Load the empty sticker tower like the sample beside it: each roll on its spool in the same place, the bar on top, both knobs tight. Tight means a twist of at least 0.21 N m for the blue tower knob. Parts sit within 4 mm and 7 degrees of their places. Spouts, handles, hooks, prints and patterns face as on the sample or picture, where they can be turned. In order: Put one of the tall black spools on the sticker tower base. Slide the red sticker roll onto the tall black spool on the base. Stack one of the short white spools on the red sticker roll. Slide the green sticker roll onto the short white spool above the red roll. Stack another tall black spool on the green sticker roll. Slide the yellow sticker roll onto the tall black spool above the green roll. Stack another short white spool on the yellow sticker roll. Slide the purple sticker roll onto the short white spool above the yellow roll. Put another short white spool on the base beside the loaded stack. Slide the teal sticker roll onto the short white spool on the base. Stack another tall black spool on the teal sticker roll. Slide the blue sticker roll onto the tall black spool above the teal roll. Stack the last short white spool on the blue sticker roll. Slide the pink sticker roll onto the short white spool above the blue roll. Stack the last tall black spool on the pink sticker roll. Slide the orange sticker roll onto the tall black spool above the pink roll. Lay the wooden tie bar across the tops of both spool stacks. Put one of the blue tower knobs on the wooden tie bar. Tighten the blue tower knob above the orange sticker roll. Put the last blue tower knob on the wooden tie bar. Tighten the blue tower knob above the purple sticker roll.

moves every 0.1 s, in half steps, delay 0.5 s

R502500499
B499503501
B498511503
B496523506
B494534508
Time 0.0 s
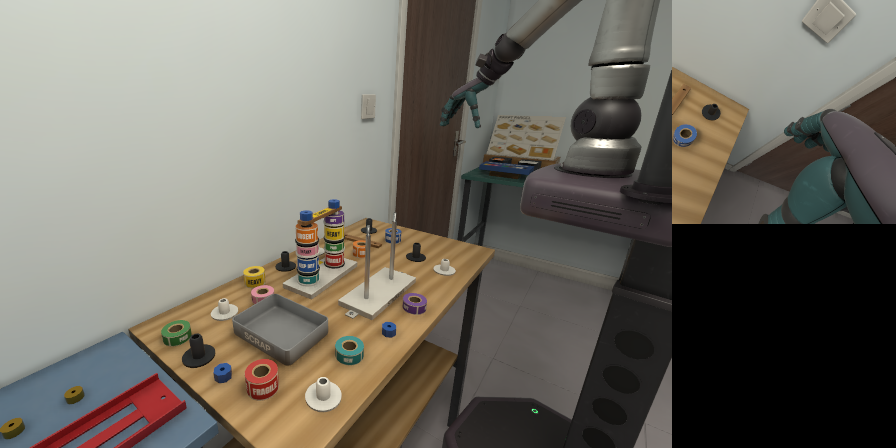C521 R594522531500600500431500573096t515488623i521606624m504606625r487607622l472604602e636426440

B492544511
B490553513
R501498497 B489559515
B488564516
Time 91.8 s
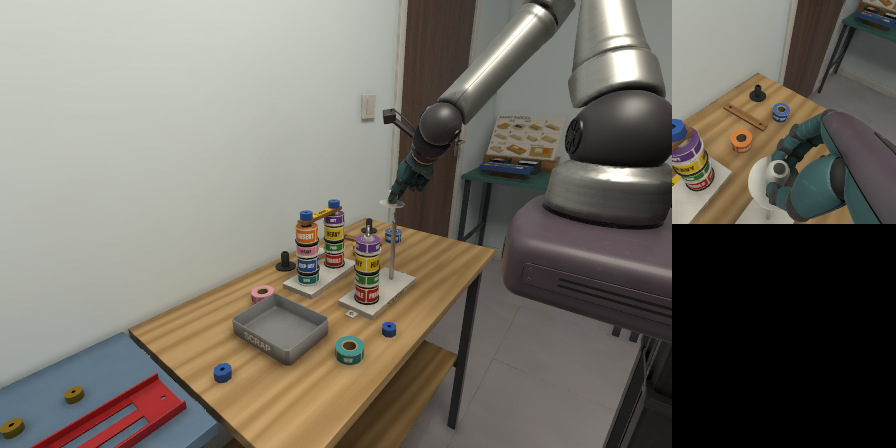C521 R533559454458589518539500592017t515530624i523563625m506561625r490543556l478542551e606449424

hold
R499498498
hold
hold
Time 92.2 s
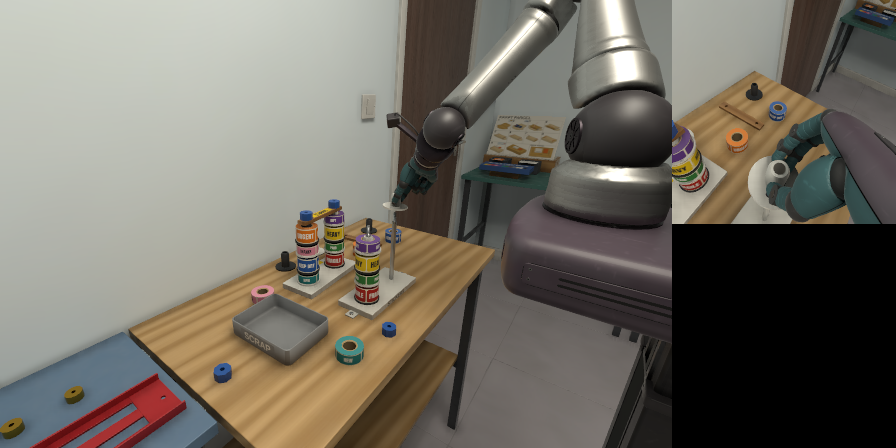C521 R535560455458589518540500592017t515530624i523563625m506561626r490543556l478542551e606450425

hold
R500504496502500495500
R500512496502500490500
R500524496502500490500
R501536497
R501550497
R502562499e480562558
R502582499e474582567
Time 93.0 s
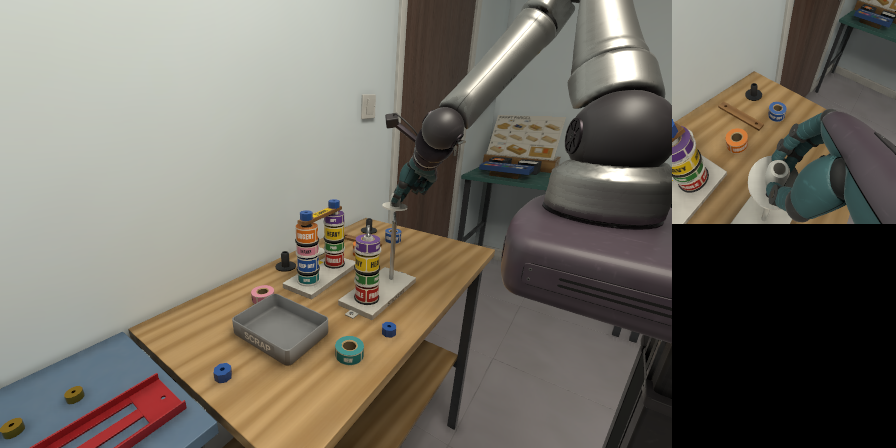C521 R535560455460590518539499592017t515530624i523563625m506561626r490543556l478542551e606450425

R502598499e468598573
R501610497e463610571
R501614497e463614564
R501614497e467616553
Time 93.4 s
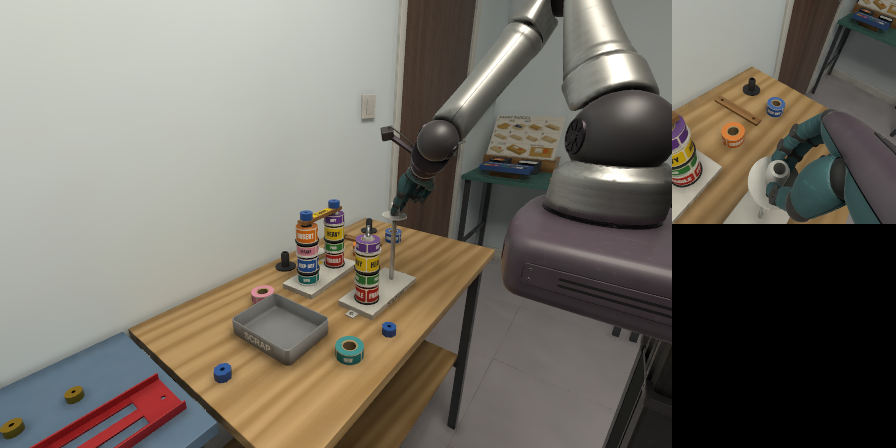C521 R534567454463591519539497592017t515530624i523563625m506561626r490543556l478542551e601455431

R501612497e468610543
R501600497e474598532
R501582497t500510498i499495499m500493497e480584522
R501558497e484558513
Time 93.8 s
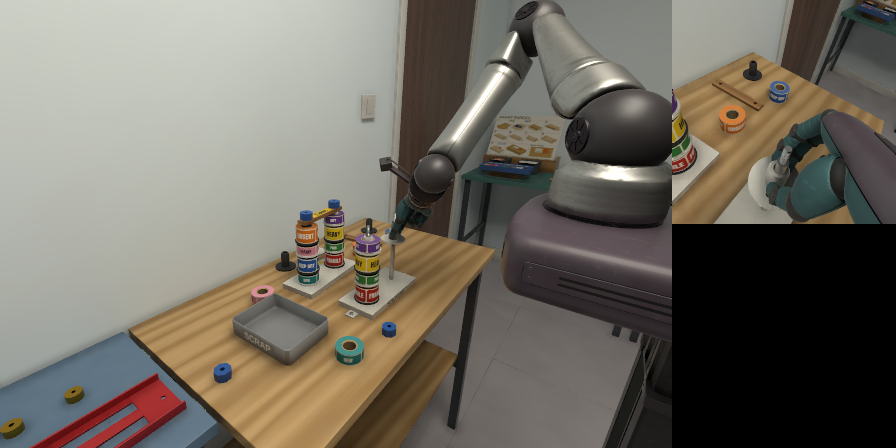C521 R534585455463591519539497592017t515530624i523563625m506561626r490543556l478542551e596470443

R501538497t500508498i500496499m500495497e488536508
R501520497t500503499i500499499m500498499e493520504
R500510500t500499500i500501500m500501500
Rt500497500i500503500m500503500
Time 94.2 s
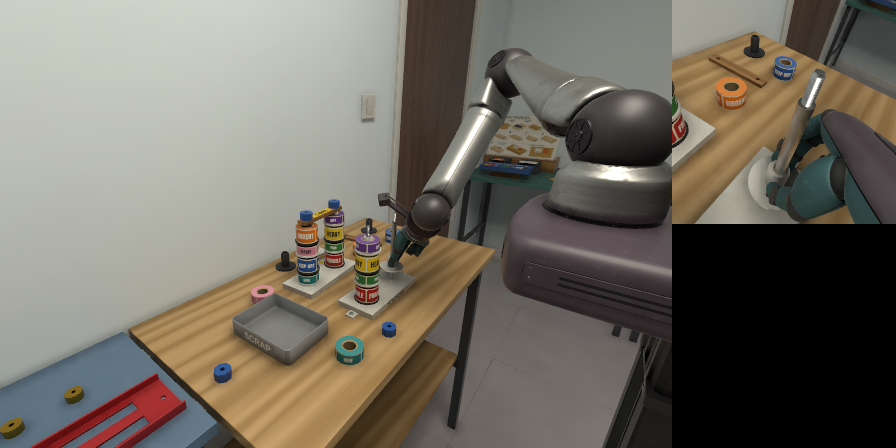C521 R534604455463591519539497592017t515530624i523563625m506561626r490543556l478542551e591490451

Rt500495500i500505500m500505500
Rt500490500i500509500m499512500r500498503l500498503
Rt500493500i500506500m500509500r500497504l500499503
Rm500505500r500499505l501498505
